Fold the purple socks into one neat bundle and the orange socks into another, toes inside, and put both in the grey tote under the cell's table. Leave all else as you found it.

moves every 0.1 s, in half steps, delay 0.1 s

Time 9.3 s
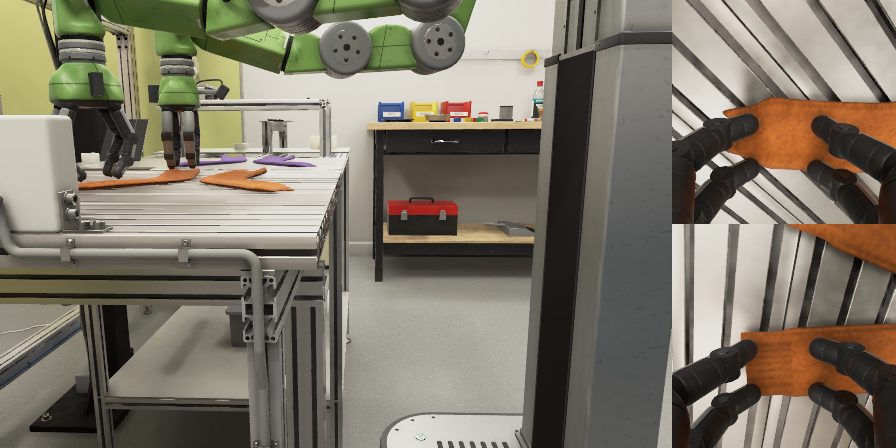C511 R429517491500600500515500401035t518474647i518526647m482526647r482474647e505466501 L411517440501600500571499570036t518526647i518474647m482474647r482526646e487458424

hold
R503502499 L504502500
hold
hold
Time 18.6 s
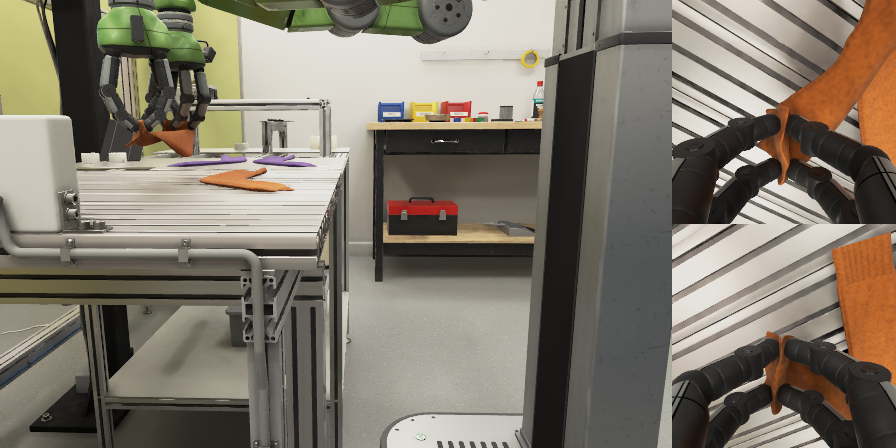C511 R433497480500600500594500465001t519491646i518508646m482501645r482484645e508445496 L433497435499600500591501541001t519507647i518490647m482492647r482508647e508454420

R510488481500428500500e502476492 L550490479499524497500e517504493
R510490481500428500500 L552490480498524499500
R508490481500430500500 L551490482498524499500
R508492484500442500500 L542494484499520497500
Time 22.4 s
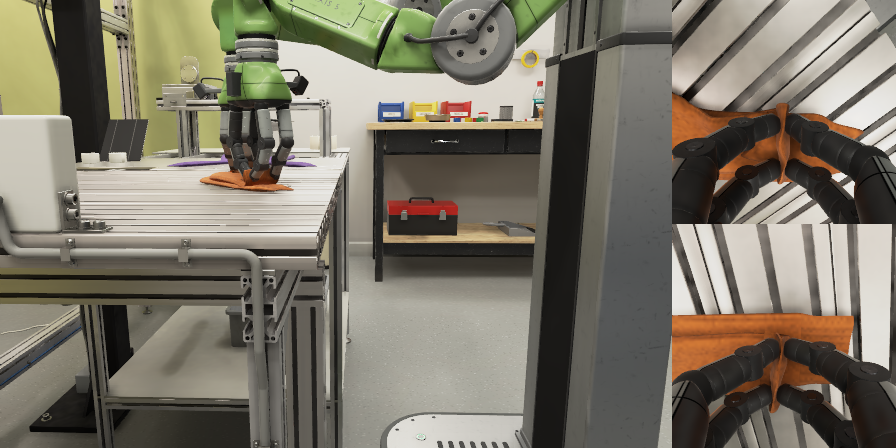C511 R460515479500600500520500598000t519491646i518507646m482501645r482484645e534450501 L473515438500600500570500428001t519507647i518490647m482492647r482508647e542474414

L483450523509514500500
L476450532511518501500
L467464546512520502500
L461486552513520500500
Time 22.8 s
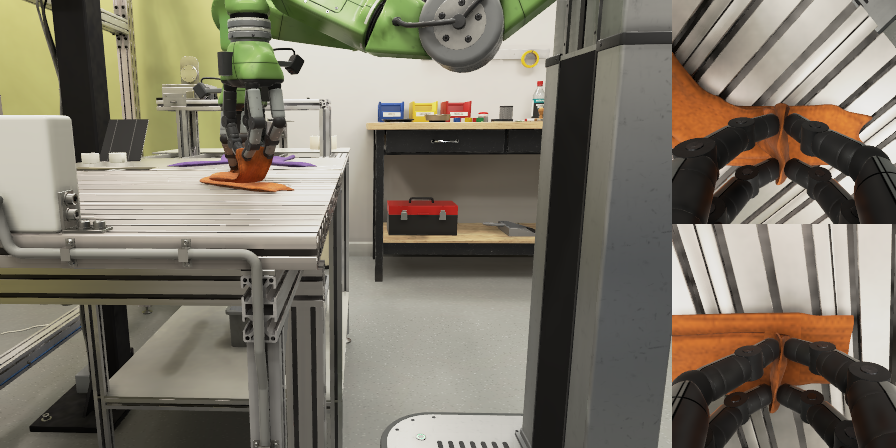C511 R460515479499600500520500598000t519491646i518507646m482501645r482484645e534450501 L469507442500600506563505422001t519507647i518490647m482492647r482508647e538470416

L462512550513520500500
L467534541512518502500
L478542529512516504500
L488538518510512503500m500516492r500484492
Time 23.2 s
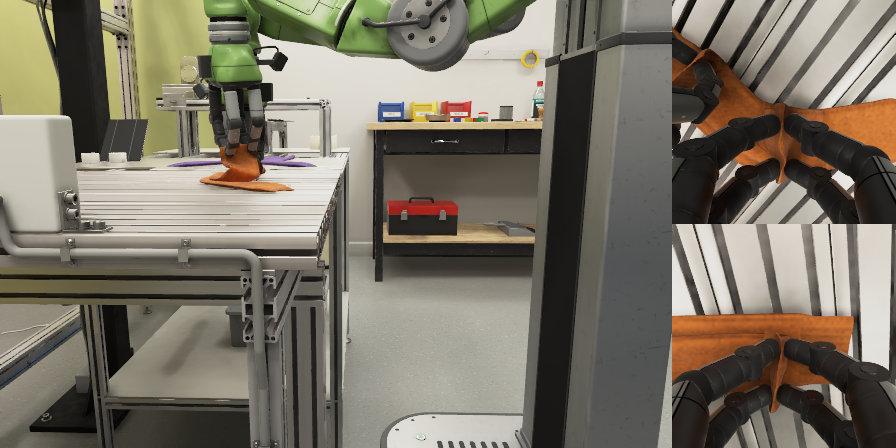C511 R460515480500600500520500598000t519491646i518507646m482501645r482484645e534450501 L461509453501599515550513414001t519507647i518490647m482492647r482508647e529472419

L494524511505508503500t500494496i500510495m500510495r500491495
L497510510t500498498i500506498m500505498r500496498
L496498512501500503500t499508500i500495500m500494500r500506500
L495490513t499515500i500488500m500486500r500513500
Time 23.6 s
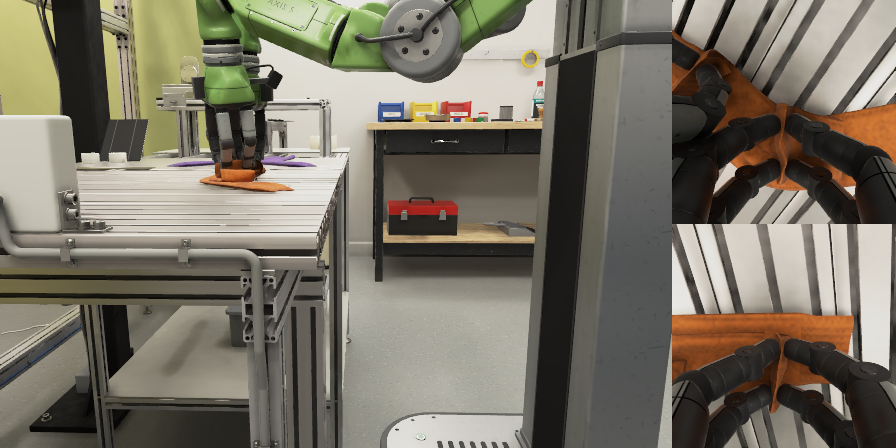C511 R460515479499600500520500598000t519491646i518507646m482501645r482484645e535450501 L459514456501598519546516412001t519508647i518490646m482491647r482509647e528474420

L498472508t500521499i500480500m500479499r500520499
L503456499t500513500i500480500m500485500r500515500
L518454480496492500500t500505500i500484499m500493500r500507500
L534464457490484497500i500491499
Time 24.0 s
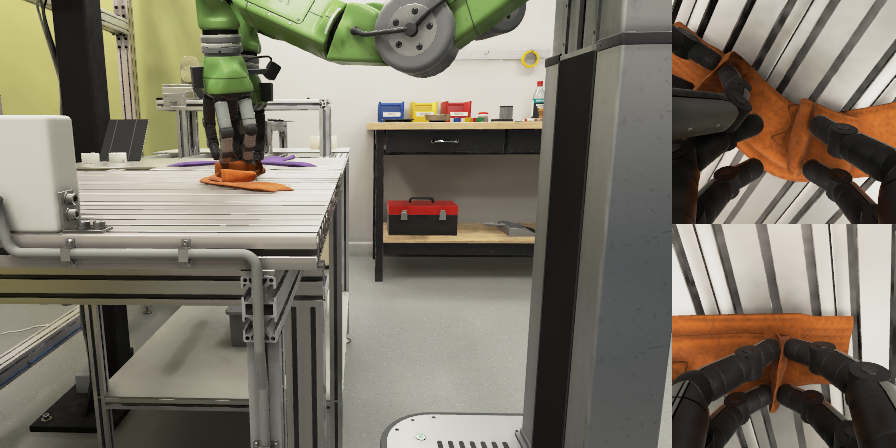C511 R460515480500600500520500598000t519491646i518507646m482501645r482484645e535450501 L458509457500598519546516413036t518527646i518474646m482475646r482525646e527471420

L547482441486480497500i500498499m500501500
L553498431484478496500i500503500
L555510427483476498500i500507501
L553512431483476498500i500507501
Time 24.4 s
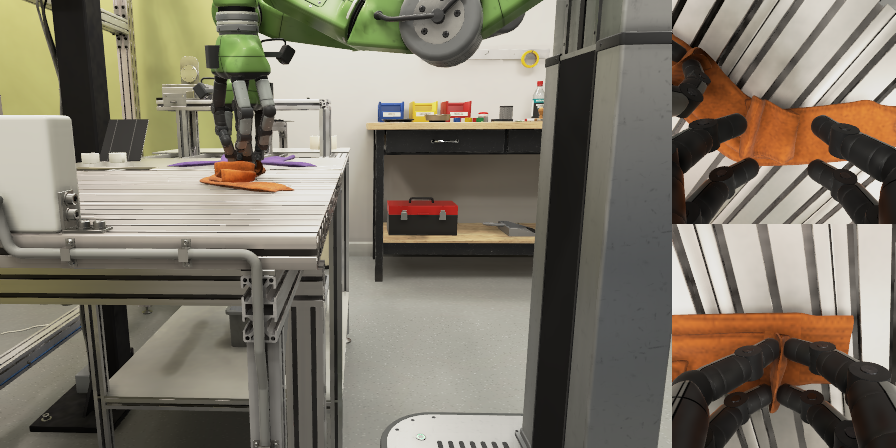C511 R460515480499600500520500598000t519491646i518507646m482501645r482484645e535450501 L466504446500599511557509419044t518526647i518467646m482474647r482526646e535469417

L544510442485480499500
L532508458489484499500
L519504476
hold
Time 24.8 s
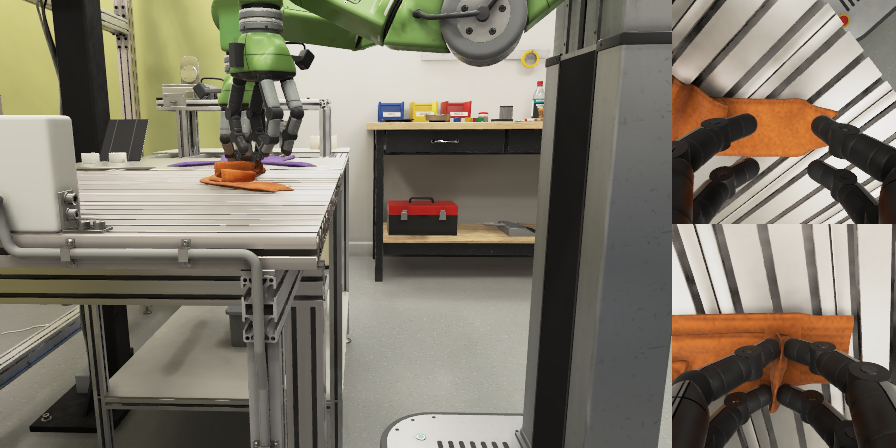C511 R460515479500600500520500598000t519491646i518507646m482501645r482484645e534450501 L475506434499600501569501427037t518526647i518473646m482474646r482526646e545469413

L503500499498500499500
L500500500
hold
L502502501
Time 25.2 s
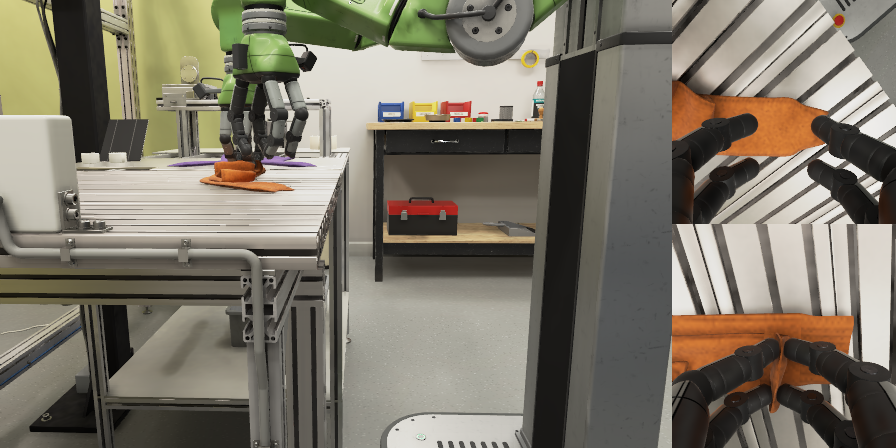C511 R460515480500600500520500598000t519491646i518507646m482501645r482484645e534450501 L476507433500600500569500428037t518526647i518474646m482474646r482526646e546469413

L500518496
L498534490e504514497
L498542490
L501542494
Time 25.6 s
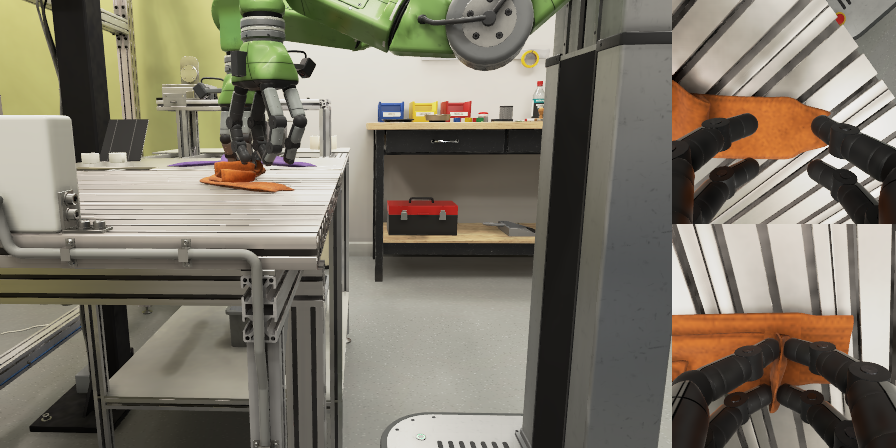C511 R460515479499600500520500598000t519491646i518507646m482501645r482484645e534450501 L475510432500600500569500428037t518526647i518474646m482474646r482526646e546471412

L501532498
L500524500t500497500i500502500m500503500r500498500
L499512502t500495500i500505500m500505500r500496500
L497504505t500495500r500496500
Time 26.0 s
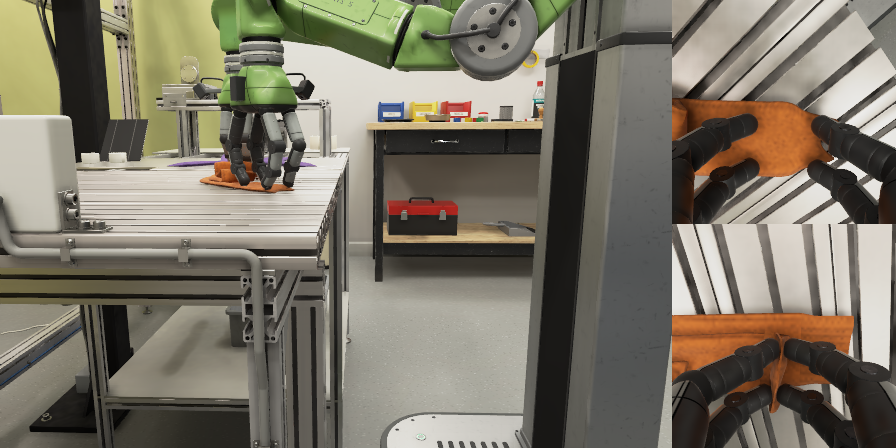C511 R460515479499600500520500598000t519491646i518507646m482501645r482484645e534450501 L475518431500600500569500428036t518526647i518474646m482474646r482526646e547474412

L497502505t500495500i500504500m500505500r500496500
L496502507t500495500i500504500m500504500r500496500
L496500507t500495500i500504500m500504500r500496500
L496500507t500495500i500504500m500504500r500496500
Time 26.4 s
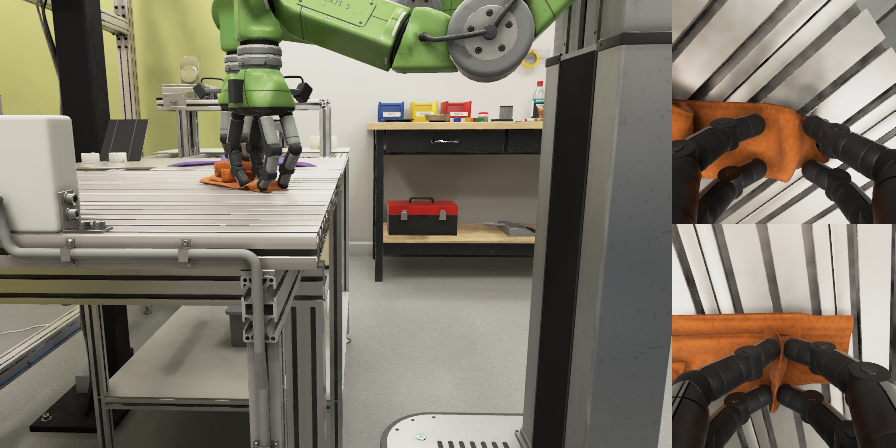C511 R460515479499600500520500598000t519491646i518507646m482501645r482484645e534450501 L474518433500600500569500428022t518518646i518480646m482481646r482521646e546474413

L497500505t500495500i500504500m500504500r500496500
L497500505t500495500m500504500r500496500
L496500507t500495500i500503500m500504500r500496500
L496500507t500495501i500503501r500496501
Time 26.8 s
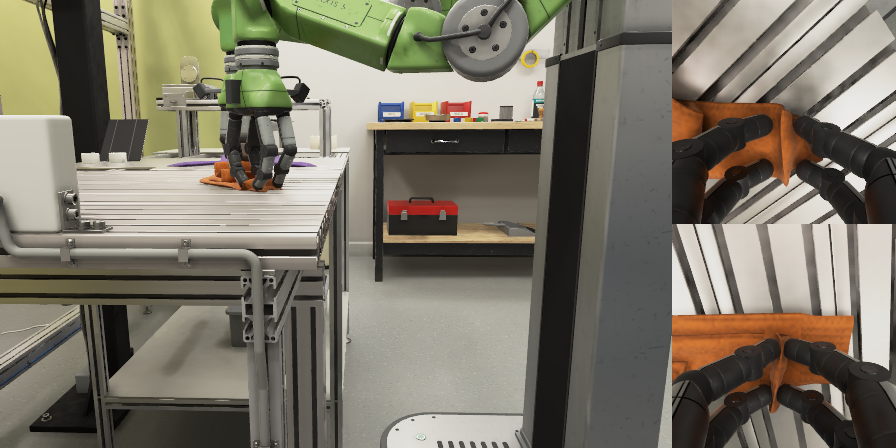C511 R460515479500600500520500598000t519491646i518507646m482501645r482484645e534450501 L473518433500600500569500428012t518513646i518485646m482485646r482516646e545474413

L498500504t500496501i500503501m500503501r500496501
Lt500495500i500504501m500503501r500496500
Lt500494500i500505500m500504501r500494500
Lt500494500i500506500m500505500r500494500
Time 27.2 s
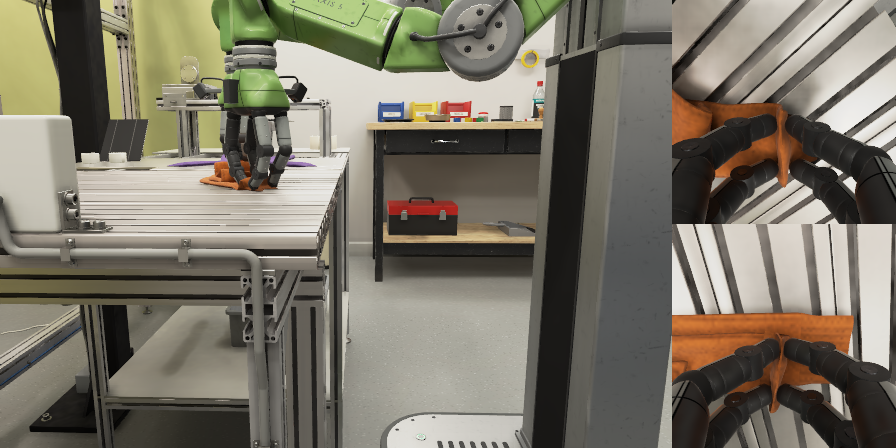C511 R460515480499600500520500598000t519491646i518507646m482501645r482484645e534450501 L472518434500600500569500428003t518507647i518488647m482490647r482511647e544474413

Lt500494500i500506500m500506500r500495500
Lt500498498i500502499m500507499r500494499
Lt500498498m500508499r500492499
Lm500504498
Lt500493497i500508497m500508496r500492496
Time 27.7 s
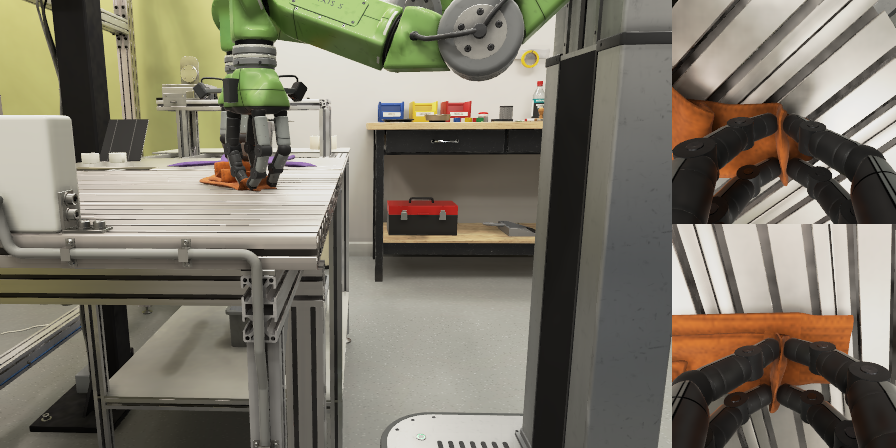C511 R460515480499600500520500598000t519491646i518507646m482501645r482484645e534450501 L472517434499600500570500428002t518506648i518488648m482492649r482509649e544474413

Lt500489496i500514495m500514493r500487493
Lt500485493i500520491m500520490r500482490
hold
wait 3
L499484506503504499500
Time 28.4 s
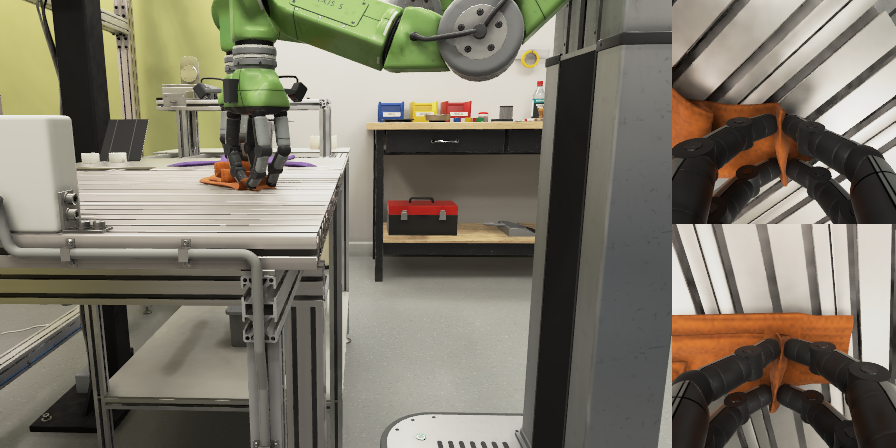C511 R460515480499600500520500598000t519491646i518507646m482501645r482484645e534450501 L472518434500600500569500428001t518505648i518488647m482492648r482509648e544474413

L493464512505510498500
L484448526510514498500
L478444538512516499500
L471454550512518499500
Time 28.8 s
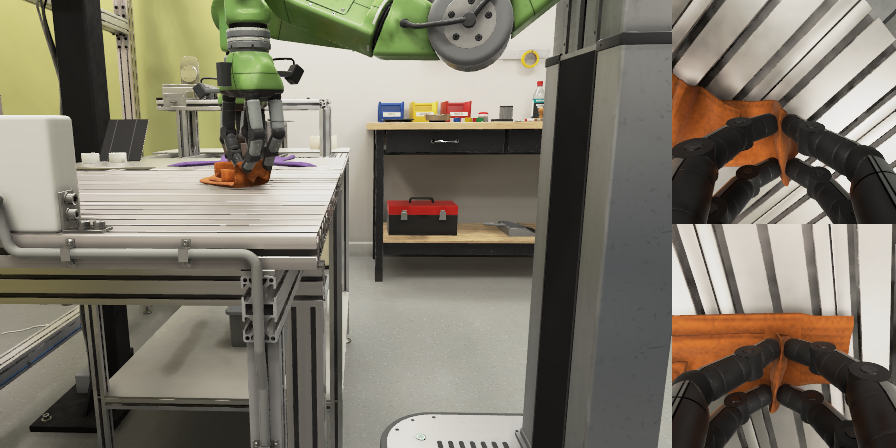C511 R460515479500600500520500598000t519491646i518507646m482501645r482484645e534450501 L470510438501600505564503423001t518505648i518488647m482492648r482509648e541471414

L465470558511518501500
L464498560512518502500
L466522555514520503500
L477536540514518503500
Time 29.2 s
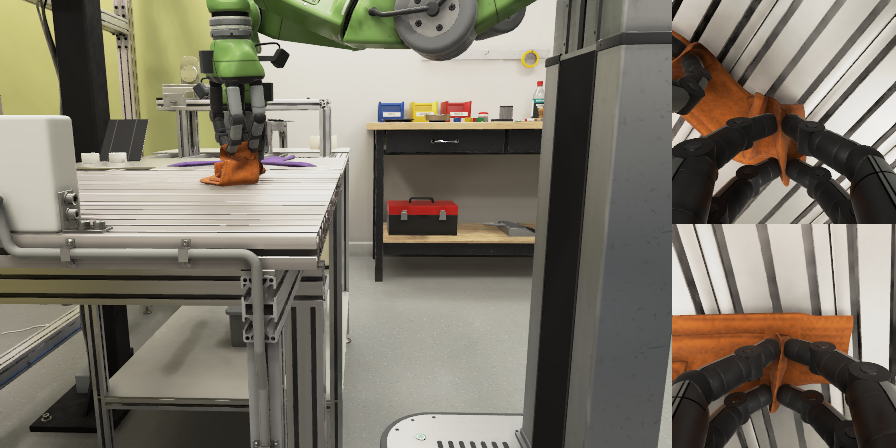C511 R460515480499600500520500598000t519491646i518507646m482501645r482484645e534450501 L462507450502599513553510416001t518505648i518488647m482492648r482509648e532467418

L487538525512514504500t500486493i500519492m500519491r500482491
L492524514t500493496i500513494m500512494r500489494
L496508512t500497498i500509497m500507497r500493497
L496498512t500508499i500499499m500496499r500504499
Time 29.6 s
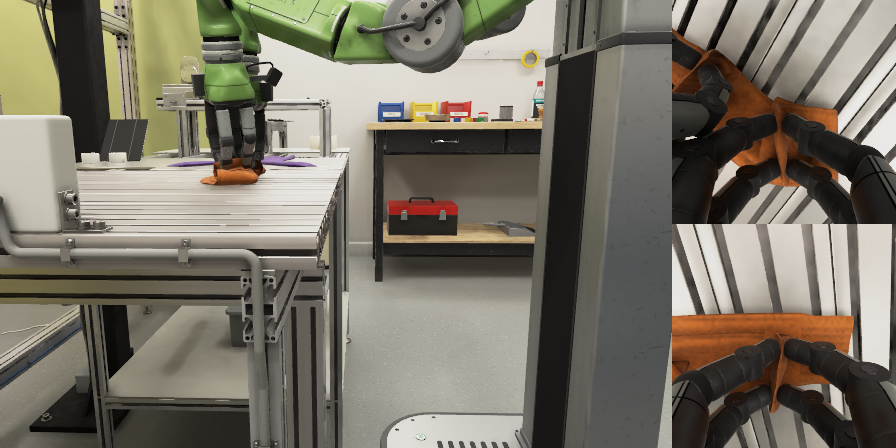C511 R460515479499600500520500598000t519491646i518507646m482501645r482484645e535450501 L459513456501598519546516413001t519506647i518489647m482492647r482509647e529471419

L495492513500500500500t500514499i500492499m500488499r500511499
L497472510t500521499i500484499m500481499r500518499
L502456501i500480500r500517500
L518456478496492500500t500508500i500483499m500491500r500509500
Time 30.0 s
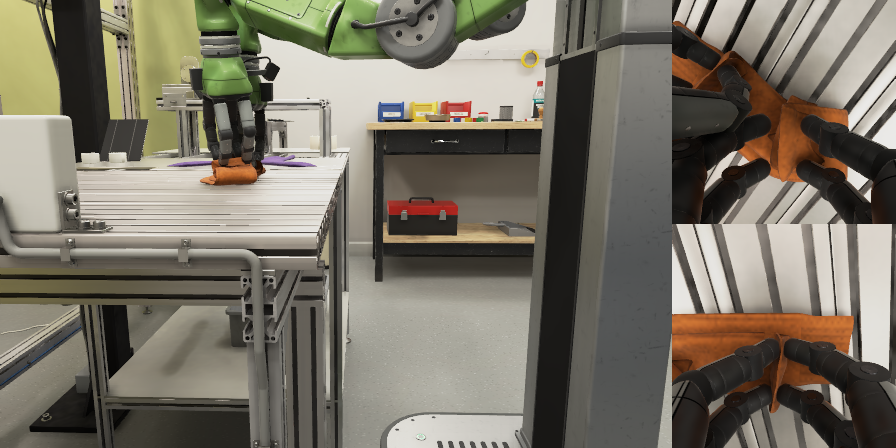C511 R460515480500600500520500598000t519491646i518507646m482501645r482484645e535450501 L458508457501598519546516413033t519525646i518476646m482476646r482524646e527468420

L535466455490484497500t500501500i500489499
L548484440486480497500
L552504432483478498500i500502500
L554514429483476498500i500506501
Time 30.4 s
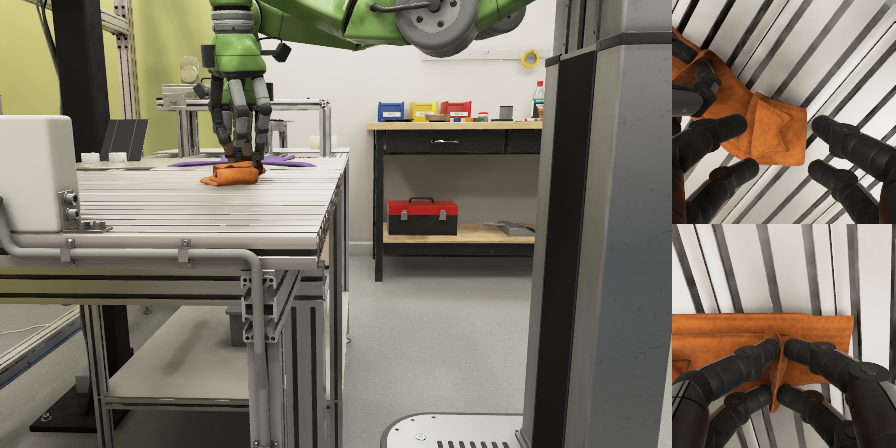C511 R460515480499600500520500598000t519491646i518507646m482501645r482484645e535450501 L465504448500599512556509418044t519527646i518466645m482474646r482527646e533466418

L553516431483476498500i500507501
L544512442486480497500i500505501
L534510457489486499500
L519506476494492499500
